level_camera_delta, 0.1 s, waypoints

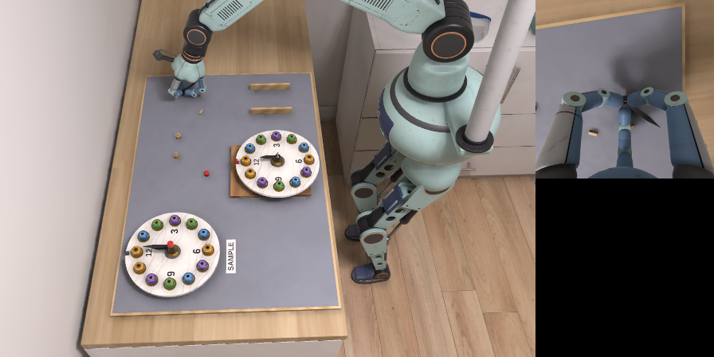R -250 1097 1124, -31 95 4, 56 15 81, 10, tips 0 -11 133, 11 6 133, -13 7 133. Base. Camera 1126, 0 81 59, 100 0 0

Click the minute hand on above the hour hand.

R500500499499502500490t500514488i481489484m518490485 B500500500
